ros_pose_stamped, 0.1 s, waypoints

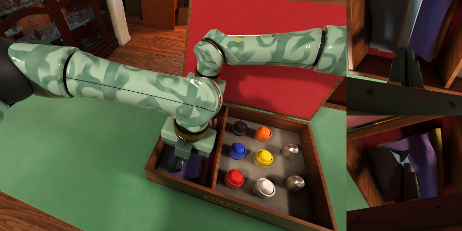R 558 -132 89, 3 4 -100, -42 -91 -5, 2. L 391 -55 91, 3 5 -100, -43 -90 -6, 2. Base. Head -6 49. Camera 188 -8 490, 66 -6 -75, -10 -100 0
right_pose: {position: {x: 0.5576, y: -0.1316, z: 0.0889}, orientation: {x: -0.976, y: 0.215, z: -0.011, w: 0.021}}
right_gripper: {position: 0.0020}
left_pose: {position: {x: 0.3909, y: -0.0554, z: 0.0909}, orientation: {x: -0.975, y: 0.218, z: -0.011, w: 0.029}}
left_gripper: {position: 0.0019}
base: {forward: 0.0000, left: 0.0000, turn_left: 0.000}
head: {pan: -0.098, tilt: 0.850}

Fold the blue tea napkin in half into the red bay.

right_pose: {position: {x: 0.5566, y: -0.1415, z: 0.0689}, orientation: {x: -0.976, y: 0.217, z: -0.006, w: -0.002}}
right_gripper: {position: 0.0000}
left_pose: {position: {x: 0.3899, y: -0.0653, z: 0.0709}, orientation: {x: -0.976, y: 0.218, z: -0.007, w: 0.003}}
left_gripper: {position: 0.0000}
base: {forward: -0.0003, left: -0.0003, turn_left: 0.000}
